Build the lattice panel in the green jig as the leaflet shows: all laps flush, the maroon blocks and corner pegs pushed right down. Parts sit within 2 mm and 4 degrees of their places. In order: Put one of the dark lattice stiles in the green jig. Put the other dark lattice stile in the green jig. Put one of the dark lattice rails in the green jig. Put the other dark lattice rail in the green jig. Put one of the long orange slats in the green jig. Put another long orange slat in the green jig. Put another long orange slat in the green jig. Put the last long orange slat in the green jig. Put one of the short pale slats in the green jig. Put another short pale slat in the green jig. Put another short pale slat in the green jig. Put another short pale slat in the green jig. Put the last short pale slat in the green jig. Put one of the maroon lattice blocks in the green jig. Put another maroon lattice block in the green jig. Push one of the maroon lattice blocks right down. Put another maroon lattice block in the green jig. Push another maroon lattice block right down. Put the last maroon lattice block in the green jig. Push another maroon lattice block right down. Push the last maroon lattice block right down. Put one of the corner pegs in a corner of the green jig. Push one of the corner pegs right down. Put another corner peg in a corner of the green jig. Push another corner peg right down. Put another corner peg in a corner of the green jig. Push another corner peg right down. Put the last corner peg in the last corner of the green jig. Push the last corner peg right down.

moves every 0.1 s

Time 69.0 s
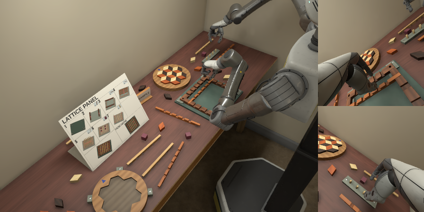C546 R594758656499598481413508548023t514523634i516578635m507547580r489543571e678652620 L573769571489599502579510439011t515469634i516430636m507453580r489456571e579756475

R488467511508505498500e513503501
R489468513509506499500e508503501
R489468514510506500500e506501500
R491470514509506502500
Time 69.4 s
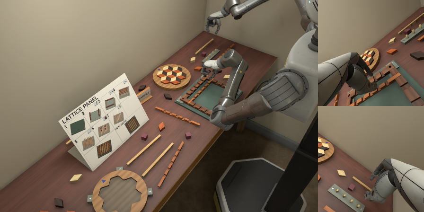C546 R589744663499600495418502557023t514523634i516578635m507547580r489543571e683652620 L573769571489599502579510439011t515469634i516430636m507453580r489456571e579756475

R493475511508506503500
R494480508507505502500
R497486505504503501500
R499493501502501501500
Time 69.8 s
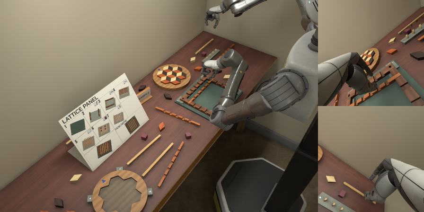C546 R587737667496600502421496562023t514523634i516578635m507547580r489543571e685652620 L573769571489599502579510439011t515469634i516430636m507453580r489456571e579756475

hold
hold
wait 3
R500498497
hold
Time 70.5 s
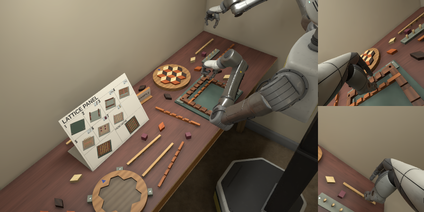C546 R587737667496600503421495562023t514523634i516578635m507547580r489543571e686652620 L573769571489599502579510439011t515469634i516430636m507453580r489456571e579756475

hold
R501500497i500501500 L500499498
R504504497501500499500t501504500i500497500 L497498493t500503500i500498500
R508509496503500498500t501505500i500496500 L492498487500501500500
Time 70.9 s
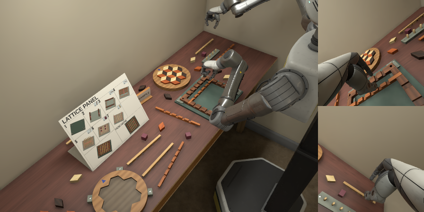C546 R588738666497600504421495562021t514525634i516577635m507547580r489543571e686653620 L572768569489599502579510439013t515470634i516429636m507453580r489456571e579756475

R516519494506500496500 L485499476i500498500
R523529493508500494500t500501500i499500500 L478499465500502500500e483506469
R529535493509500493500t501511498i501489498m500500499r500500499 L473499458e480506461
R531538493510500492500t500501500i500499500m499500500r501500500 L470500455500501499500e481505458
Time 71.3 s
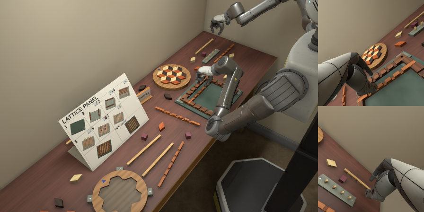C546 R599752665506598517421495561010t516533634i517570634m507547580r489543571e691659621 L562768554490599503577510437015t515472634i516428636m507453580r489456571e572759461

R532540492510500492500t500503500i500497500m499500500 L469501455500501499500e483504456
R532541492510500493500t499495501i499503501m500500501r500500501 L469502455e485502455
R530541493509500493500 L469502454e486500455
R526539493508500493500 L469502454e487498453
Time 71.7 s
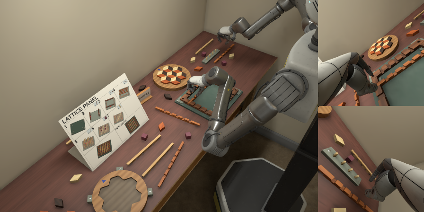C546 R613770663517594530420495560014t515529634i516572635m507547580r489543572e696670621 L548769534490599503577510436015t515472634i516428636m507453580r489456571e566760440

R518533494506500495500 L469503455500499499500e490496454
R512526496504500497500 L469504454e492493452
R506513498 L470504454500499499500
R502503498 L470504454500498500500
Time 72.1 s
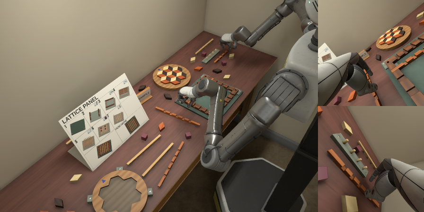C546 R617779662521591535420495560015t515529634i516573635m507547580r489543572e695677621 L535771515492600503578508437015t515472634i516428636m507453580r489456571e562758418

L471504454500498500500
L472505452500497500500
L473505452500497499500e501483454
L473505452500497499500e502480454
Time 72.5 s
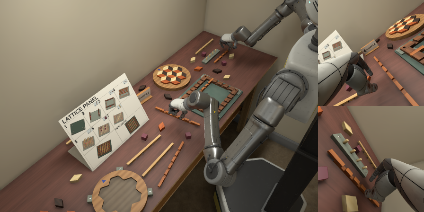C546 R617779662521591535420495560015t515529634i516573635m507547580r489543572e695677621 L522773494493600503580507440015t515472634i516428636m507453580r489456571e563752397

L475503451500496500500e506480456
L477502450500496500500
L480501449500496500500
L483500447500496500500
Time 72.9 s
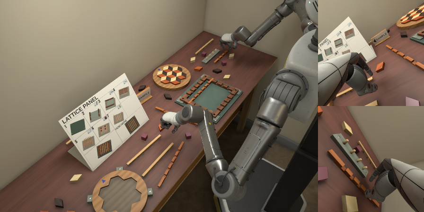C546 R617779662521591535420495560015t515529634i516573635m507547580r489543572e695677621 L513774472493600503583507445015t515472634i516428636m507453580r489456571e567743377

L487499447500495500500
L491499446500495499500
L497500446500495499500
L502500447500495500500
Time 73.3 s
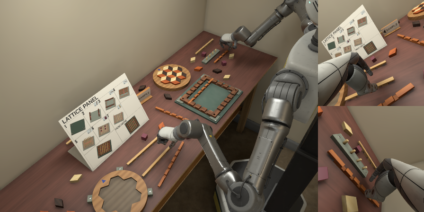C546 R617779662521591535420495560015t515529634i516573635m507547580r489543572e695677621 L510774449495600503587506451015t515472634i516428636m507453580r489456571e577732360

L508502450500496500500
L511506456499497500500
L510510469499498500500
L507512482
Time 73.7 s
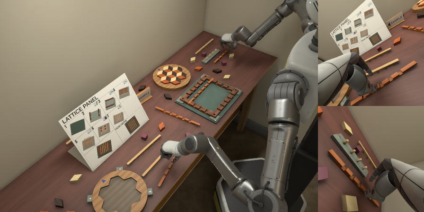C546 R617779661521591535420495560015t515529634i516573635m507547580r489543572e695677621 L513777432495600503589506454015t515472634i516428636m507453580r489456571e591724349

L504508492
L502502497
hold
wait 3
R501499501 L501500500
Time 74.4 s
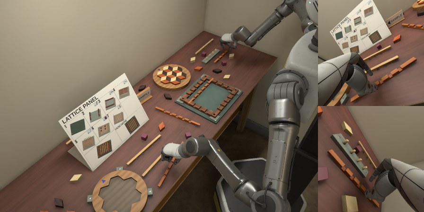C546 R617779662521591535420495560015t515529634i516573635m507547580r489543572e695677621 L514779431495600502589506455015t515472634i516428636m507453580r489456571e594724349

L501500501
hold
R501499500
hold
hold
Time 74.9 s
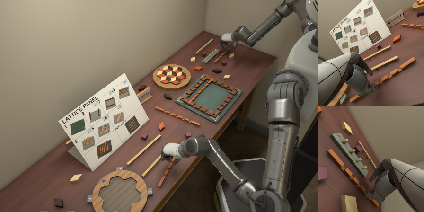C546 R617779662521591535420495560015t515529634i516573635m507547580r489543572e695677621 L514779432495600502589506455015t515472634i516428636m507453580r489456571e593725349

R501506499501501500500t501505500i500497500
R502513500t501506500i500495500
R501517500t501506500
R500517499t501505500i501495500
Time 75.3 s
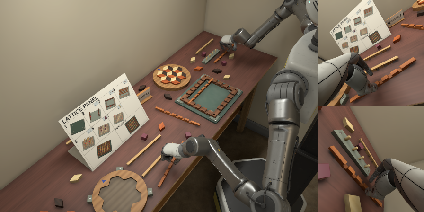C546 R617784662521591535421495561008t516534634i516569635m507547580r489543572e694681621 L514779432495600502589506455015t515472634i516428636m507453580r489456571e593725349

R502513499t501504500i501495500
R501508499t501504500i501495500
R501504499t501504500i500495500
Rt500502500
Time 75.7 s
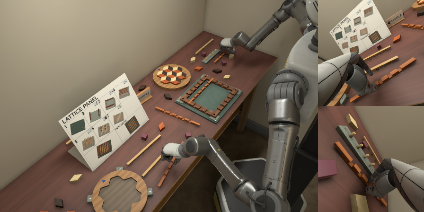C546 R618788662521591535421495561001t516538635i517564636m507547580r489543572e693684621 L514779432495600502589506455015t515472634i516428636m507453580r489456571e593725349

R501500500t501516494i502483493m500500498r500500498
Rt504532484i507468483m500500496r500500497
Rt506544474i509459473r500500497
R500497499t506543475i509460474m500500497r500500497
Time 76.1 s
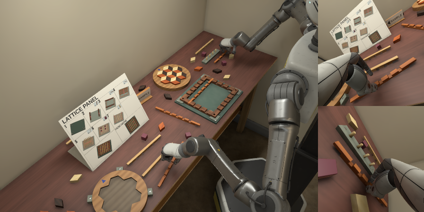C546 R618789662521591535421495561000t517540634i517561635m507547577r489544569e693685621 L514779432495600502589506455015t515472634i516428636m507453580r489456571e593725349

R500489499t506543475m500500497r500500497
R500480499t505541476i509459474m500500497r500500497e502485501
R498472494t505541477m500500497r500500497e502478501
R496468486t505540477i509458473m500500497r500501497
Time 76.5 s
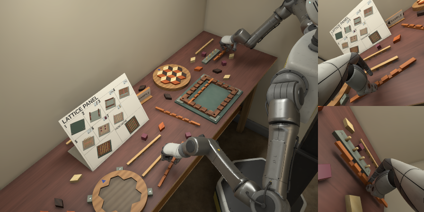C546 R617781661521591536421495561000t517541633i517562635m507547574r489544565e694679621 L514779432495600502589505455015t515472634i516428636m507453580r489456571e593725349

R491475475t505540477m500500497r500501497
R486486465t505540477m500500497r500501497
R482494457t505540477m500500497e482501502
R481498454t505540477m500500497r500501498e477505502
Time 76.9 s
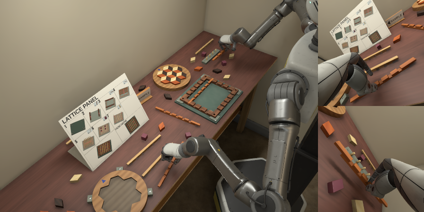C546 R611774647521591536421495561000t517541633i517562635m507547570r489545562e692675622 L514779431495600502589506455015t515472634i516428636m507453580r489456571e593725349

R480499453t505540477m500501498e475508501
R481500452t505540477r500502499e472511500
R481500452t505540477m500501499e469512499
R481500452t505540477e468513498
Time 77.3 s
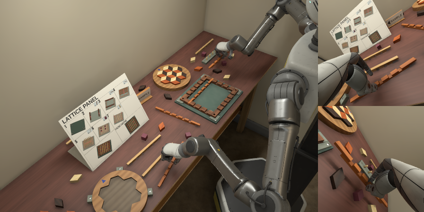C546 R603774626521591536421495561000t517541633i518562635m507549568r489547560e681680622 L514779431495600502589505455015t515472634i516428636m507453580r489456571e593725349

R481499452t505540477e465514496
R481499452t505540477e463514494
R480499452t505540477e461515492
R481500452t505540477e461516490
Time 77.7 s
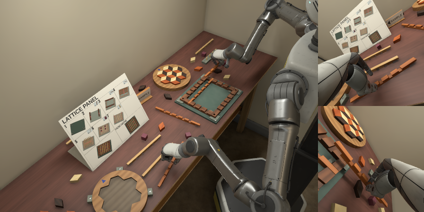C546 R594774605521591535421495561000t517541633i518562635m507549568r489547560e665686620 L514779431495600502589505455015t515472634i516428636m507453580r489456571e593725349

R481500453t505540477e461516488
R481499452t505540477e460517485
R481499452t505540477e459516482
R481500452t505540477e459517479
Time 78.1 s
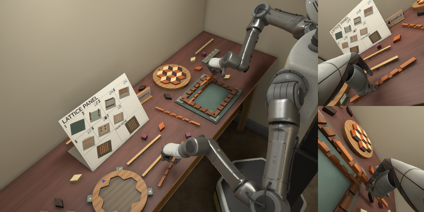C546 R585774584521591535421495561000t517541633i518562635m507549568r489547560e648693613 L514779431495600502589505455015t515472634i516428636m507453580r489456571e593725349

R481500453t504540477e459516476
R482500454t504540477e461515474
R483501456t504540477e465515473
R485503461t504540477e471516474
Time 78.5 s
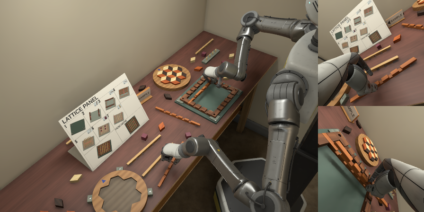C546 R576774564521591535421495561000t517541633i518562635m507549568r489547560e631700602 L514779431495600502589505455015t515472634i516428636m507453580r489456571e593725349

R490507472499499500500t504540477e480513480
R494512483t504540477
R498512493t504540477
R501509498t504540477
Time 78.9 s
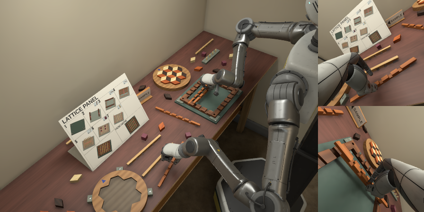C546 R573779555522591535420496560000t517541633i518562635m507549568r489547560e625705595 L514779431495600502589505455015t515472634i516428636m507453580r489456571e593725349

Rt504540477
R501501501t504540477
Rt504540477
R501499500t504540477i509457472
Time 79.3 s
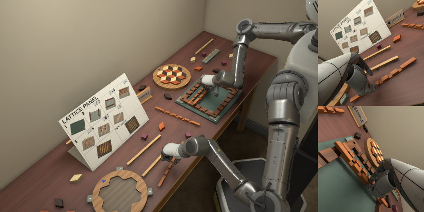C546 R573780555521591535420496560000t517541633i518562635m507549568r489547560e625706595 L514779431495600502589505455015t515472634i516428636m507453580r489456571e593725349

Rt504540477
R502500502t504540477
R503501503499499500500t504540477
R503503502t504540477
R502504501499500500500t504540477
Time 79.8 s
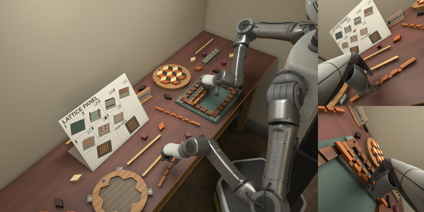C546 R573781556521592534420496560000t517541633i518562635m507549568r489547560e626706596 L514779431495600502589506455015t515472634i516428636m507453580r489456571e593725349

R501504500t504540477
R501504500t504540477
R502505500t504540477
R502505500t504540477
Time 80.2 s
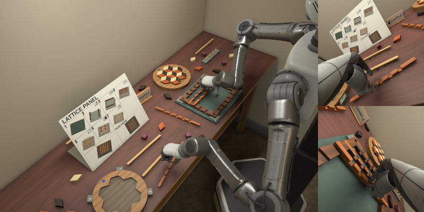C546 R573783556521592534420497560000t517541633i518562635m507549568r489547560e627708595 L514779431495600502589505455015t515472634i516428636m507453580r489456571e593725349

R501504500t504540477
R501504500t504540477
R501505500t504540477
R501505500t504540477
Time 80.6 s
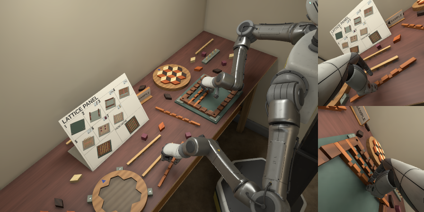C546 R573785556521592534420496560000t517541633i517562635m507549568r489547560e627709595 L514779431495600502589506455015t515472634i516428636m507453580r489456571e593725349

R501500501500500500500t504540478
Rt504540478
R501500500t504540478
Rt504540478
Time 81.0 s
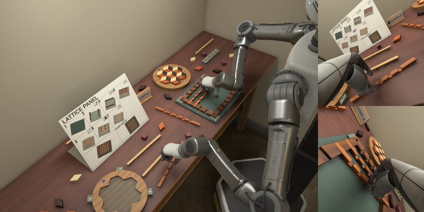C546 R573784556521592534420496560000t517541633i517562635m507549568r489547560e627709595 L514779431495600502589505455015t515472634i516428636m507453580r489456571e593725349

Rt504540477
Rt503540477
Rt503540478
R502497500t503540478
R502493500t503540478
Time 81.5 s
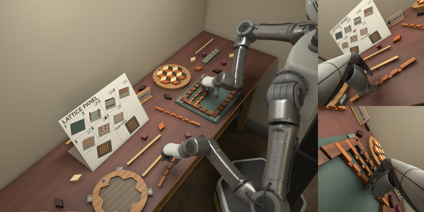C546 R573784556521592534420496560000t517541633i518562635m507549568r489547560e627709595 L514779431495600502589506455015t515472634i516428636m507453580r489456571e593725349

R501491501t503540478
R501491501t503540478
R501494500t503540478
Rt503540478
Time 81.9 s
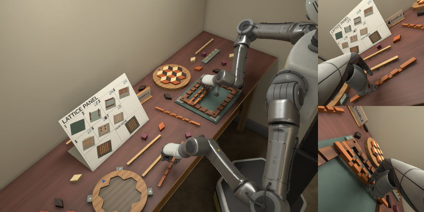C546 R573781556521592534420496560000t517541633i518562635m507549568r489547560e627707596 L514779431495600502589506455015t515472634i516428636m507453580r489456571e593725349

Rt503540478
Rt503540478
Rt503540478
Rt503540478
R502500500499500500500t503540478
R502501500497500499500t503540478
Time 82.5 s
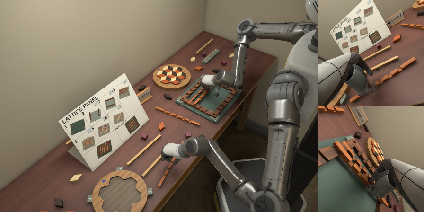C546 R573781556522592533420497560000t517541633i518562635m507549568r489547560e627707596 L514779431495600502589505455015t515472634i516428636m507453580r489456571e593725349

R502503500497501499500t503540478
R501504500t503540478
R501504500499500500500t503540478
R501504500t503540478
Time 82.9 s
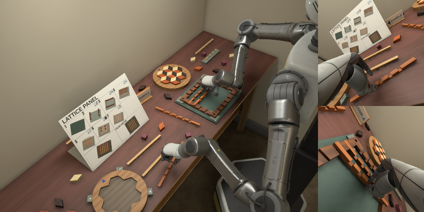C546 R574783556523592531420500561000t517541633i518562635m507549568r489547560e628708596 L514779431495600502589505455015t515472634i516428636m507453580r489456571e593725349

R501504500t503540478
R501504500t503540478
R501504500t503539478
R502503500t503540478
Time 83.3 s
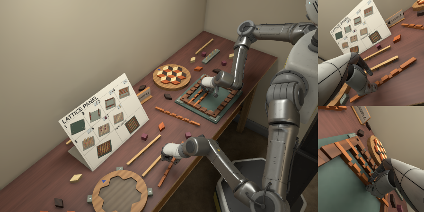C546 R573785556523592531420500560000t517541633i518562635m507549568r489547560e628709596 L514779431495600502589506455015t515472634i516428636m507453580r489456571e593725349

R502502501t503540478
Rt503539478
Rt503540478
Rt503539478
Rt503539478
Rt503539478 L501501500t501496500i500503500
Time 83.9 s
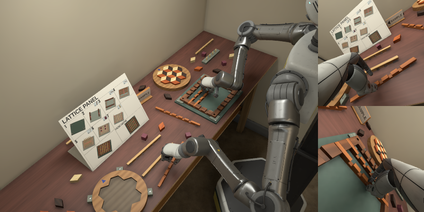C546 R574786556523592531420500560000t517541633i518562635m507549568r489547560e629710596 L514779431495600502589506455015t515472634i516428636m507453580r489456571e593725349

Rt503539478 L501507500t501494500i500506500
Rt503539478 L501513500t501494500
Rt503539478 L501516500t501495500i501506500
Rt503539478 L501516500t501495500i501506500
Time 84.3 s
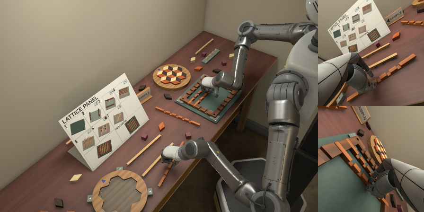C546 R574786556523593531420500560000t517541633i518562635m507549568r489547560e629710596 L514784431495600502589505454006t516465634i517434636m507453580r489456571e595728350

Rt503539478 L502512500t501495500i501506500
Rt503539478 L501506500t501495500i501506500
Rt503539478 L501503500t500497499i500505499
Rt503539478 Lt502479491i504522490m500500498r500500499
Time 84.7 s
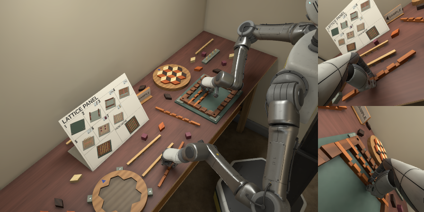C546 R574786556523593531420500560000t517541633i518562635m507549568r489547560e629710596 L514788431495600502589506455001t516463635i517438637m507453580r489456571e596730352

R501500500t503539478 Lt504463481i507536479m500500496r500500497
Rt503539478 Lt506456475i508542472
Rt501527488i506469485 L501496500t506457475m500500497r500500497
Rt500507498i501492498 L501487500t506457475m500500497r500500497
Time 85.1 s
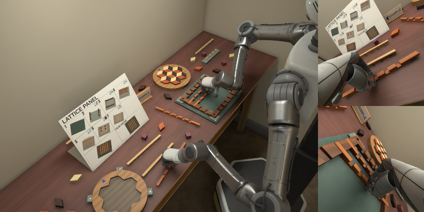C546 R574786556523592531420500561000t517541633i517562635m507549568r489547560e628710596 L514788431495600502589506455000t517460634i518439635m507453576r489456568e596730351

Rt500499500i500501500 L502478501t506458476i509543472m500500497r500500497
L502470504500502500500t506459477m500500497r500500497
Rt500500499i500501499 L501468507500506500500t506460477m500500497r500499497
Ri500501500 L501475512500511500500t506460477i510544471m500500497r500499497
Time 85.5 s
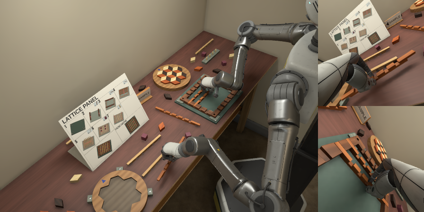C546 R574786556523592531420500560002t517538634i517564635m507549568r489547560e628710596 L514777433495600503587506451000t517459633i517438636m507453572r489456564e592723348

R501498500t500497500i500503500 L502485516500515500500t506460477m500500497r500499497
R501496500t498491500i499508500m500499505r500498504 L503492520500517500500t506460477m500500497r500499498
R501493500t498489501i499510500m500499504r500497507 L504496521500518500500t505460477m500499498
R501489500t499493500i499506500m500499508r500497507e497491502 L506497521500519500500t505460477m500499498r500499499
